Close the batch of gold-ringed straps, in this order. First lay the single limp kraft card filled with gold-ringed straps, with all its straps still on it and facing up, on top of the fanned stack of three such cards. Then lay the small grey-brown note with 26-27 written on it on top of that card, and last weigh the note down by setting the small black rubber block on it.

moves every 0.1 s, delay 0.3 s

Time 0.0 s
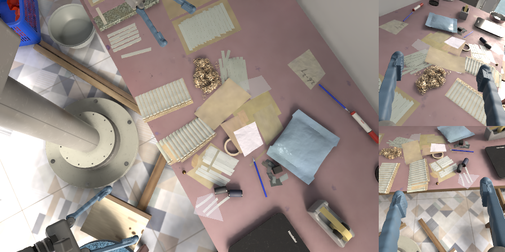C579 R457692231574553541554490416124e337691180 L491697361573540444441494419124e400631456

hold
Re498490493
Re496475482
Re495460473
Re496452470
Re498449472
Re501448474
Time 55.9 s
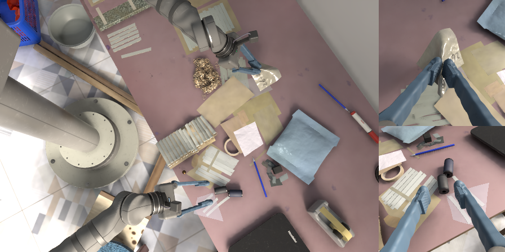C579 R513740242585550515517501401042e391688187 L551730339569572489485500401002e444686402

L454497462
L455497463501500503500
L455497462
L455497463501500502500
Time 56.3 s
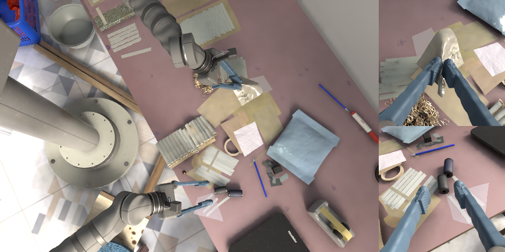C579 R513740242585550515517500401042e391688187 L534729325567574489485500401002e441692398

L454498463500500503500
L455497463
L454497462500500503500e489519468
L454498462e487520464
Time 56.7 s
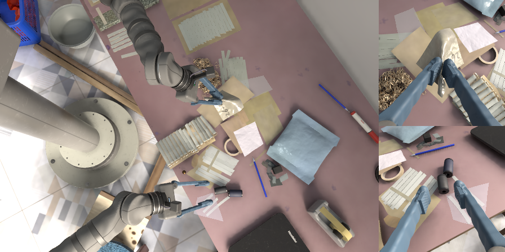C579 R513740242585550515517500401042e391688187 L518728312565575490484500401002e438698391

L454497462501500502500e485519462
L455498463501500502500e484518461
L458502465501500502500
L462511469501500502500
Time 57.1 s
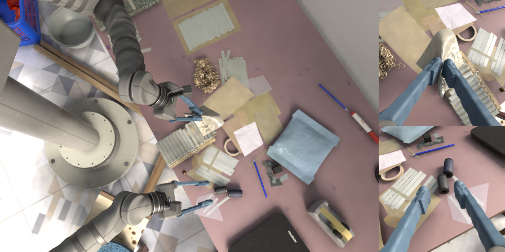C579 R513740242585550515517500401042e391688187 L502727298563577490484500401002e434704379

L474521479500500502500
L485530488
L495534496
L498534499
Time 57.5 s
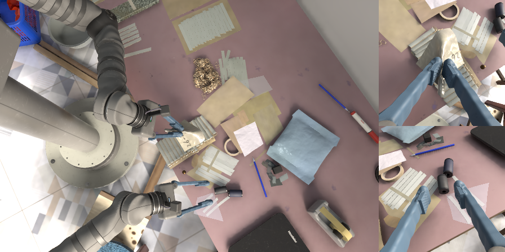C579 R513740242585550515517500401042e391688187 L488730287561579491484500401002e429709368

L500528500
L500521500500500500524
L499512500
hold
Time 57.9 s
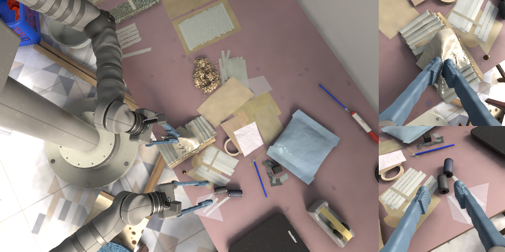C579 R513740242585550515517500401042e391688187 L487741286561579491485500401002e427710371

hold
L500500500
hold
hold
